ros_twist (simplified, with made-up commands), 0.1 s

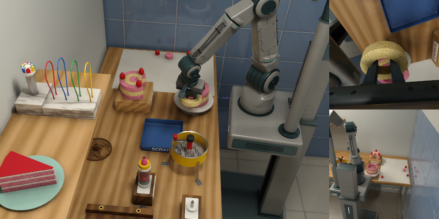R 353 89 1041, -6 -34 -94, 98 -18 0, 24. Base. Camera 295 1381 2095, 10 -74 -66, -99 -16 3

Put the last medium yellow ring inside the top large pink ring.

twist: {linear: {x: -0.008, y: -0.235, z: -0.066}, angular: {x: 0.02, y: -0.01, z: -0.07}}
gripper: {position: 0.025}
cmd_vel: {linear: {x: 0.000, y: 0.000}, angular: {z: 0.00}}
